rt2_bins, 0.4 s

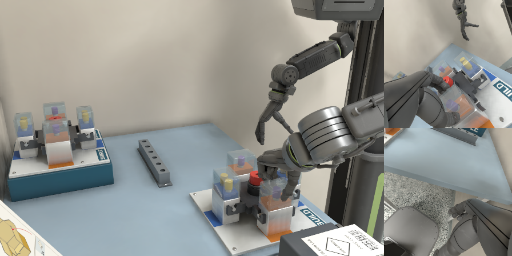R 116 -130 836, -38 22 -90, 92 1 -39, 81, tips 13 -10 103, 18 89 104, 3 90 105, -11 90 102, -24 88 86. L 220 340 921, 6 -13 -99, -38 91 -14, 34, tips 11 -16 104, 19 -62 105, 6 -62 105, -9 -36 47, -18 -35 43. Base. Camera 383 956 1287, 1 -93 -36, -100 -1 0

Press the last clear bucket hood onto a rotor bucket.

0 128 128 128 128 128 128 0 128 128 128 128 128 128 128 128 128 128 128 128 128 128 128 128 128 138 128 128 128 196 126 136 134 128 124 130 128 124 130 128 128 128 128 128 128 128 128 128
